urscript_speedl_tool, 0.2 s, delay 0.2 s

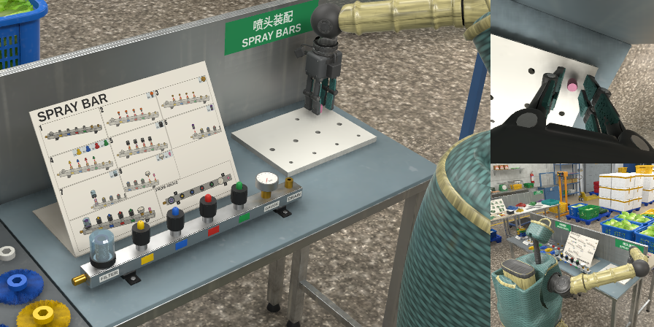R 240 1010 1898, 0 100 0, 78 0 62, 36. Base. Camera 1050, 2 54 84, 100 -4 0

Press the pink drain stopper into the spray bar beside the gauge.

speedl(in_tool([-0.002, 0.002, 0.003, 0.00, 0.00, 0.00]), a=5)
rq_move(173)
set_base([0.000, 0.000, 0.00])
